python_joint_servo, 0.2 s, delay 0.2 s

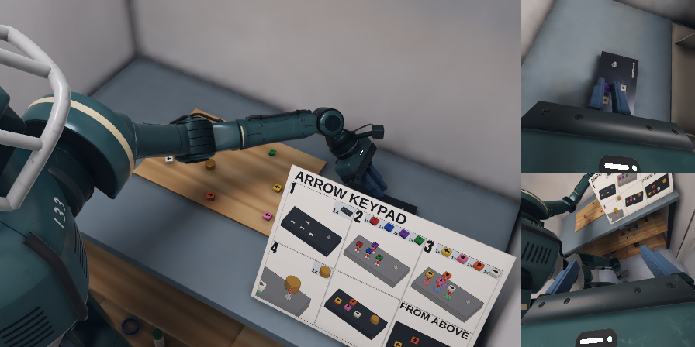R joints 38 72 -16 119 -47 81 -25, 344 -204 1179, -5 83 -55, 92 -17 -35, 110. L joints 17 48 11 52 76 -56 124, 515 618 861, 70 -11 -70, -16 -99 -1, 14. Torso joints 451. Base. Camera 491 -307 1852, -19 65 -73, 95 30 2
right.servo_j([0.668, 1.254, -0.288, 2.069, -0.815, 1.413, -0.433])
right.gripper.move(0.110)
left.servo_j([0.296, 0.846, 0.193, 0.913, 1.330, -0.980, 2.168])
left.gripper.move(0.014)
torso.move(0.451)
base.move(0.000, 0.000, 0.000)

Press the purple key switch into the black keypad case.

left.servo_j([0.173, 0.860, 0.265, 0.995, 1.370, -0.990, 2.165])
left.gripper.move(0.000)
